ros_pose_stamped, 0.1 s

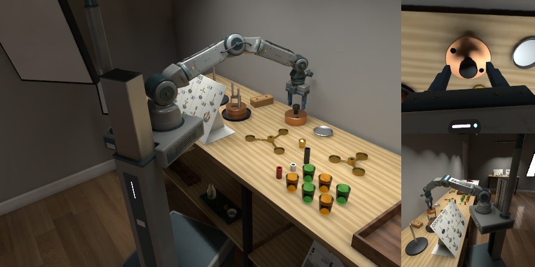R 613 -405 93, 0 0 -100, -30 -95 0, 70. Base. Camera -998 -923 923, 71 50 -50, 53 -84 -8
pose: {position: {x: 0.6128, y: -0.4053, z: 0.0931}, orientation: {x: 0.989, y: -0.151, z: -0.001, w: 0.001}}
gripper: {position: 0.0695}
base: {forward: 0.0000, left: 0.0000, turn_left: 0.000}

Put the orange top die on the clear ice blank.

pose: {position: {x: 0.6128, y: -0.4063, z: 0.0729}, orientation: {x: 0.989, y: -0.151, z: 0.001, w: 0.002}}
base: {forward: -0.0001, left: 0.0000, turn_left: 0.000}
